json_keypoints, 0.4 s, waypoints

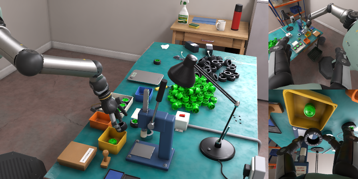R 537 -584 118, 35 -27 -90, 51 86 -6, 53, tips 0 -36 145, 23 85 142, 0 34 147, -23 85 142. L 414 69 615, -3 -87 -49, -99 7 -7, 126, tips 0 76 145, 23 -74 147, 0 -74 147, -23 -74 147. Camera 13 -1710 987, 41 78 -48, 89 -45 4
{"right": {"points": [495.5, -551.9, 226.2, 518.8, -615.0, 120.4, 555.7, -552.6, 116.2], "thumb": [0.0, -36.2, 144.8], "index": [23.0, 85.2, 141.6], "middle": [0.0, 34.1, 146.6], "ring": [-23.0, 85.2, 141.7]}, "left": {"points": [418.0, 173.1, 673.6, 341.6, 74.0, 609.8, 486.9, 63.2, 619.7], "thumb": [0.0, 75.8, 144.9], "index": [23.0, -74.1, 146.5], "middle": [0.0, -74.1, 146.5], "ring": [-23.0, -74.1, 146.5]}}

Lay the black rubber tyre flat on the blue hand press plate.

{"right": {"points": [507.4, -595.8, 207.6, 536.2, -662.2, 107.5, 574.9, -618.2, 106.6], "thumb": [0.0, -30.7, 144.0], "index": [23.0, 84.8, 141.8], "middle": [0.0, 26.5, 145.3], "ring": [-23.0, 84.8, 141.8]}, "left": {"points": [418.1, 173.5, 674.4, 341.6, 74.4, 610.6, 487.0, 63.5, 620.5]}}
